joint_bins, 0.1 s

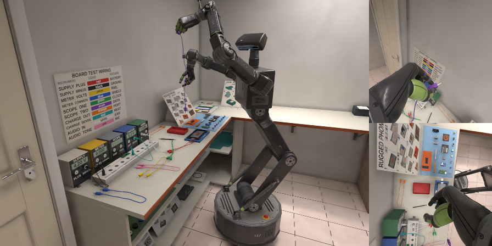R joints 111 47 -84 107 99 -101 -149, 481 -199 393, 68 28 -68, -55 -41 -72, 12, tips 15 28 124, 15 66 125, 6 43 74, -10 41 66, -21 39 59. L joints 124 15 -51 72 63 -101 98, 504 34 739, 42 -63 -65, -86 -51 -6, 1, tips 16 -35 124, 16 -58 126, 7 -44 64, -10 -43 57, -22 -41 52. Torso joints 453. Base. Camera 573 1517 665, -6 -95 -32, -100 7 -2

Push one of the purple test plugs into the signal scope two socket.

128 128 128 128 128 128 128 31 128 128 128 128 128 128 128 128 128 128 128 128 128 128 128 128 128 128 129 128 128 128 0 128 128 128 128 128 128 128 128 128 128 128 128 128 128 128 128 128 128 128
